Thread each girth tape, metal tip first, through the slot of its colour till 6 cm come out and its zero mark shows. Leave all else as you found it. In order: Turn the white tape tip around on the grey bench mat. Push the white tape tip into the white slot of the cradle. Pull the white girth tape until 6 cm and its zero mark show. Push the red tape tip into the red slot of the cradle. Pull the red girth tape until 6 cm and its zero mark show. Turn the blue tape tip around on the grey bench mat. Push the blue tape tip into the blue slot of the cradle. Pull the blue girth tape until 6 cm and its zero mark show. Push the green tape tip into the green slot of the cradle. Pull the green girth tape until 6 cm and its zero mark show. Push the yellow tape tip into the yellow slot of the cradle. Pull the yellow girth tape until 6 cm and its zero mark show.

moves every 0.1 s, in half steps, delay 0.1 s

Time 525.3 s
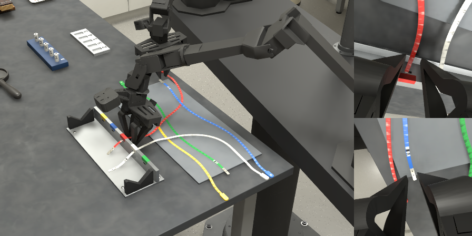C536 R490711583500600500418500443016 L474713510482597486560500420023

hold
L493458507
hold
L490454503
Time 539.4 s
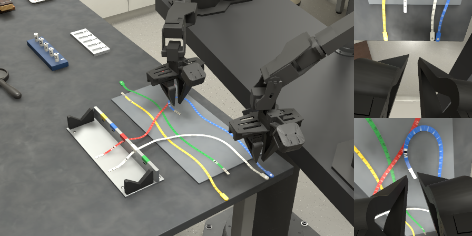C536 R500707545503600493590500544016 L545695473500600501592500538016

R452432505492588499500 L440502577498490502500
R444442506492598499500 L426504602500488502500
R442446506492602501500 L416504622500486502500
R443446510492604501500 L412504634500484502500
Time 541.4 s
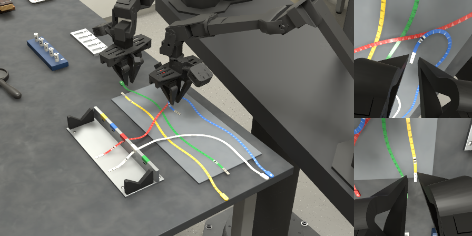C536 R466704563499600500425499434016 L500709546501600500573499568016

R479520508496534500500
R487522505496518500500
R492520503
hold
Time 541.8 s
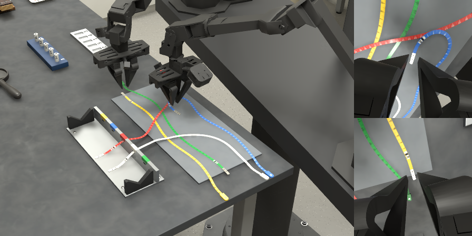C536 R464709564499600499416499446016 L499709546501600501573499568016

R496500498
hold
hold
L495498507502500502500
L500512504502502502500
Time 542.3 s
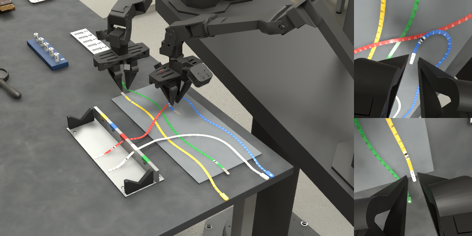C536 R464710564499600499416499446016 L499709546501600501573499568016

L502524502
L502528500
L502524500
L500516502
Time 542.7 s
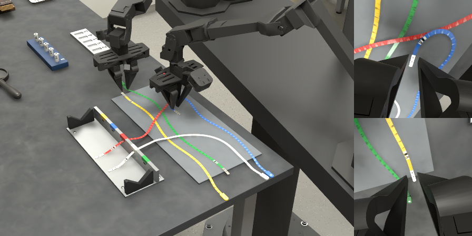C536 R464710564499600499416499446016 L500714546501600501574499568016

L498506502
hold
L498502502500500500497
hold
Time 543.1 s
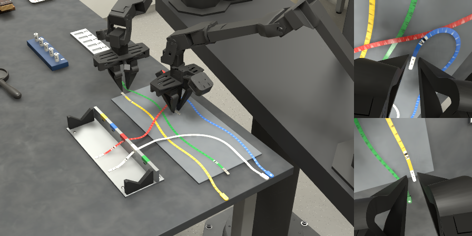C536 R464710565499600499416499446016 L500715546501600501574499567016

L496502500500500502497
hold
L496502500500500502497
hold
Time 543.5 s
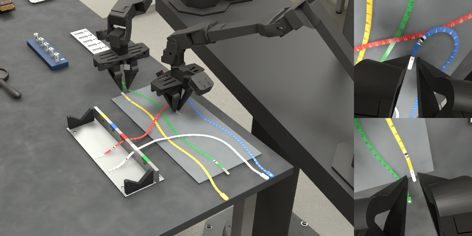C536 R464710565499600499416499446016 L501715546501600501574499567008

L494502499500498502497
hold
R496490496
hold
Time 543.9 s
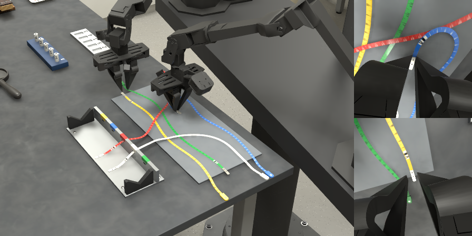C536 R464710565499600499416499446016 L500715546501600501574499567006

hold
L496502496500500500507
hold
hold
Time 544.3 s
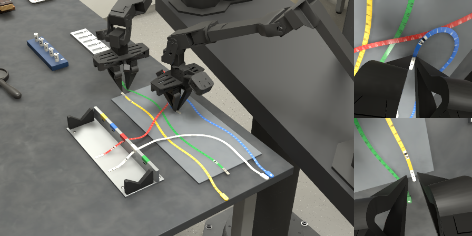C536 R464710565499600499416499446016 L500715546501600501574499567006

hold
hold
hold
hold
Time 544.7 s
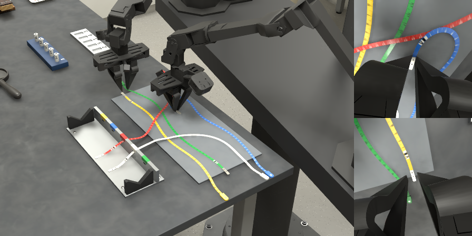C536 R464710565499600499416499446016 L500715546501600501574499567006

L496502498500500500509
hold
hold
L496502498500500500509
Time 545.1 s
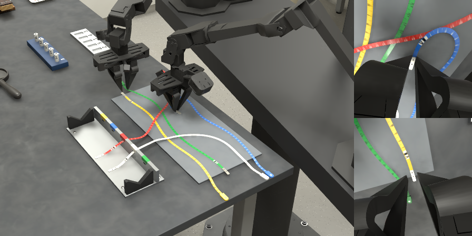C536 R464710565499600499416499446016 L500715546501600501574499567006

hold
L496496498
L490474503502500504500
L483450506505504508500
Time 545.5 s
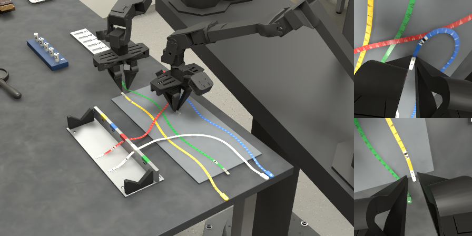C536 R464710565499600499416499446016 L500715546501600501574499567006

L478436504505514508500
L474428501503528508500
L471434493501548506500
L470446485498566502500
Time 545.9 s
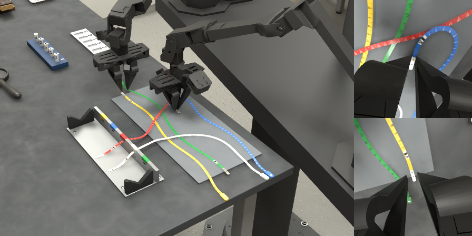C536 R464710565499600499416499446016 L500712545502600500583498556006

L466454480496584502500
L461462474492592503500
L459474470488598503500
L457476470485600506500
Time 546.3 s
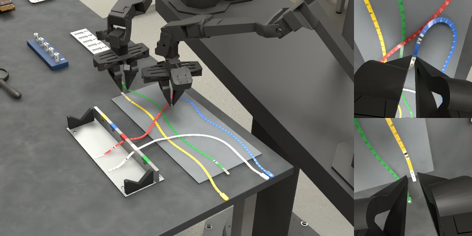C536 R464710565499600499416499446016 L496708542502600496599499515006

L452470469483600510500
L448468467483598514500
L440482462482592516500
L427496455482586518500
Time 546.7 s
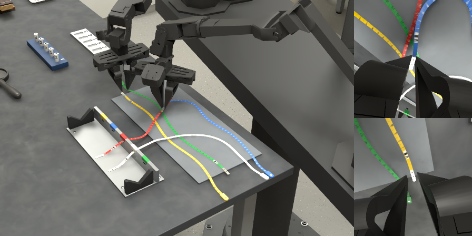C536 R464710565499600499416499446016 L490707537495599487590499457006

L414500447482572520500
L406504444486558520500
L406500446490540519500
L413494453496526517500
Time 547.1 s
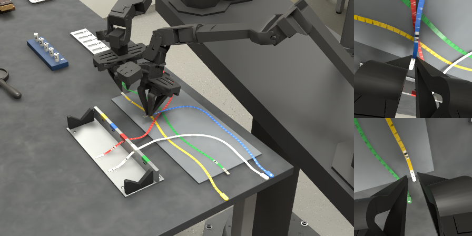C536 R464710565499600499416499446016 L479710529481597483565500424006

L432492463
L449490475
L464486484501502506500
L473484493
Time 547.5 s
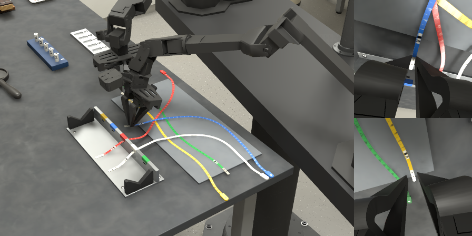C536 R464710565499600499416499446016 L470712523476595483559501419006

L479482496
L484480498
L486480498
hold
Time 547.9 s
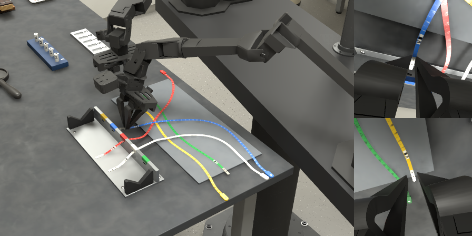C536 R464710565499600499416499446016 L468712522476595483558500419006

hold
hold
hold
L486480499502498504500
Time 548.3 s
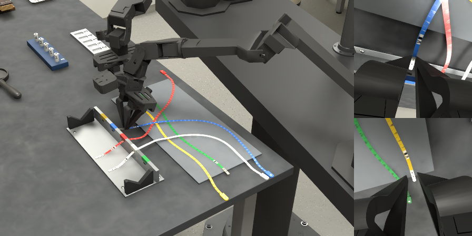C536 R464710565499600499416499446016 L468712522476595483558500419006

L483478496
L481478494
L481476492
L481478492
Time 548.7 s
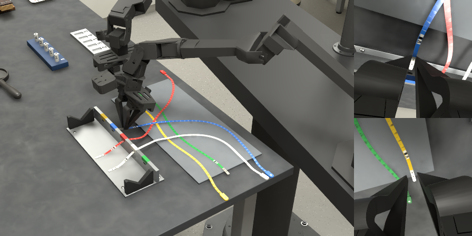C536 R464710565499600499416499446016 L467712521476596483559500419006

L479478492
L479478492
L481476492
L483476494
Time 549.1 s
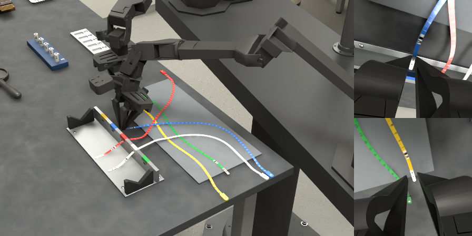C536 R464710565499600499416499446016 L465711520476596483559500419006

hold
hold
hold
hold
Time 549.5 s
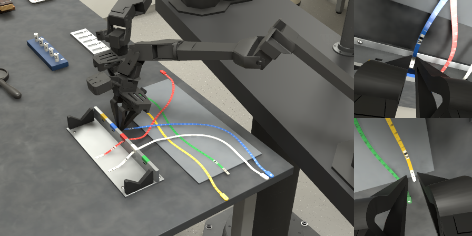C536 R464710565499600499416499446016 L465711519476596483559500419006

hold
hold
L488476499
L485474496
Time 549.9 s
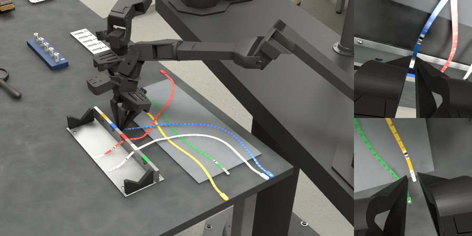C536 R464710565499600499416499446016 L465711519476596483559500419006

L483472494
L481472492501500506509
hold
hold
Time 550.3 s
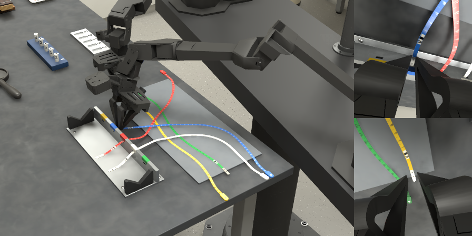C536 R464710565499600499416499446016 L464710519476596483559500419006

hold
hold
hold
hold
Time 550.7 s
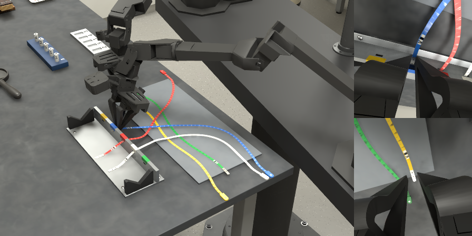C536 R464710565500600499416499446016 L464710519476596483559500419006

hold
hold
hold
hold
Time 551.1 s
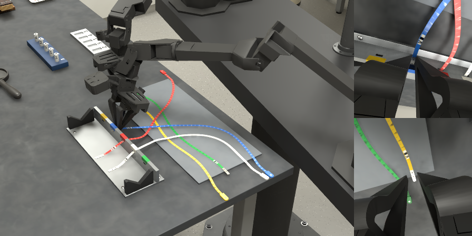C536 R464710565500600499416499446016 L464710519476596483559500419006

hold
L490470503503500506500
hold
hold
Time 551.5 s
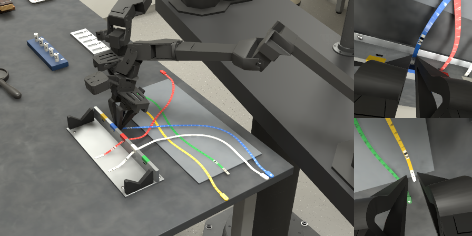C536 R464710565500600499416499446016 L464710519476596483559500419006

hold
hold
hold
hold
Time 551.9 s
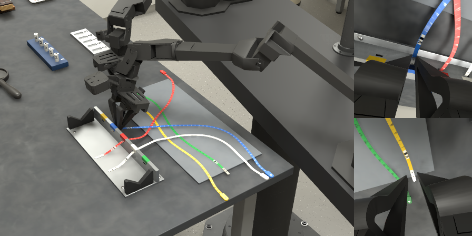C536 R464710565500600499416499446016 L464710519476596483559500419006

hold
L490470503501500506519
hold
hold
hold
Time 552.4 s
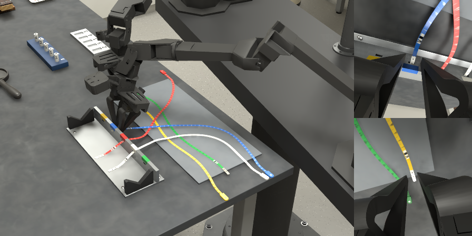C536 R464710565500600499416499446016 L464710518476596483559500419025

hold
hold
hold
hold
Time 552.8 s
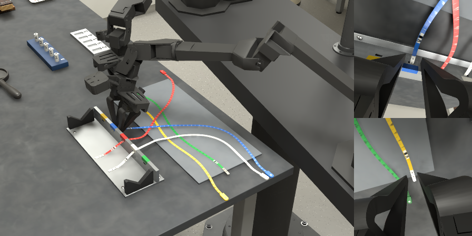C536 R464710565500600499416499446016 L464710518476596483559500419025

hold
L493470507503500508500
L497470512
L508472519503500510500
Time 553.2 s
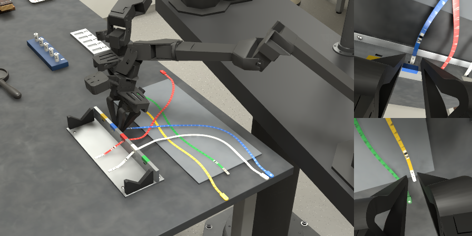C536 R464710565500600499416499446016 L464711518476596483559500419025

L517470528
L518462532
L513458531
L504456522
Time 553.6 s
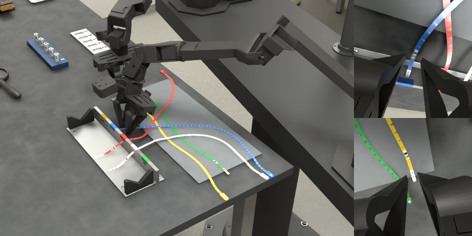C536 R464710565500600499416499446016 L469714522476596482559500420025

hold
hold
hold
hold
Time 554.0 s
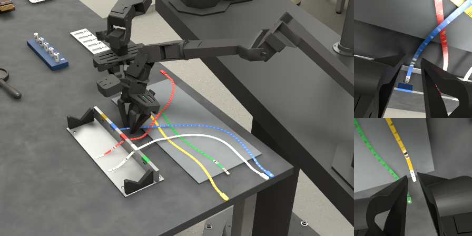C536 R464710565500600499416499446016 L470715523476596482559500419025

hold
hold
hold
hold
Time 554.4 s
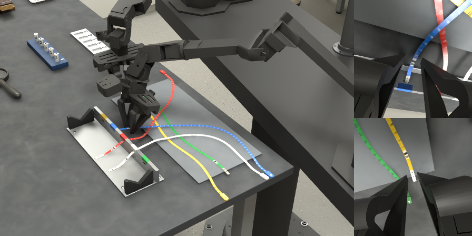C536 R464710565500600499416499446016 L470715523476596482559500419025

hold
hold
hold
hold
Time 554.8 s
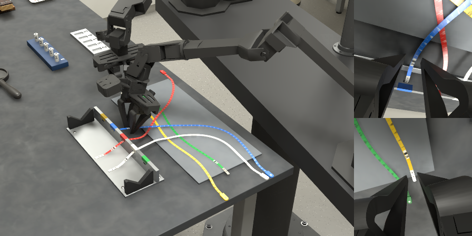C536 R464710565500600499416499446016 L470715523476596482559500419025

hold
L487450505503500510475
hold
hold
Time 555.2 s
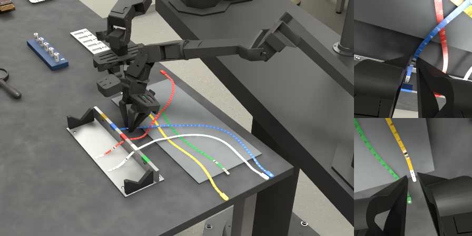C536 R464710565500600499416499446016 L470715522476596482559500419000

hold
hold
L489448507
L489448511
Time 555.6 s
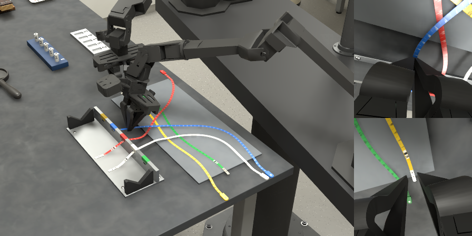C536 R464710565500600499416499446016 L470714522476596482559500419000

L489448513
hold
L484458504
L477468494503500506500
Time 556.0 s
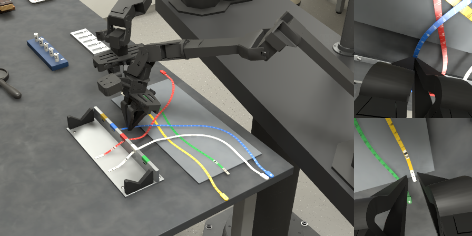C536 R464710565500600500416499446016 L470714523476595482559500419000

L464470484
L453468475
L457478470
L463478476
